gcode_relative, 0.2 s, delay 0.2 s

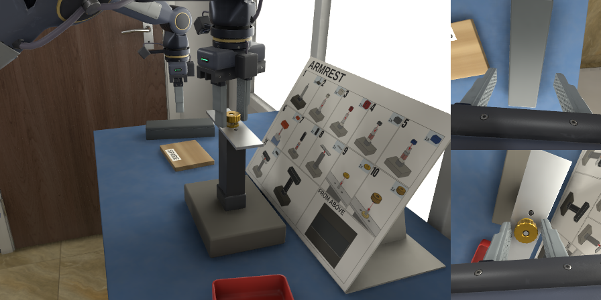R 585 6 214, 0 0 -100, 92 39 0, 38. L 582 458 96, 0 0 -100, 17 99 0, 76. Base. Camera 368 -645 467, 27 87 -42, 95 -30 0

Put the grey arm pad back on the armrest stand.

T1 G91 G1 X0.1 Y0.3 Z-0.1 A0.0 B0.0 C24.1 S38.4
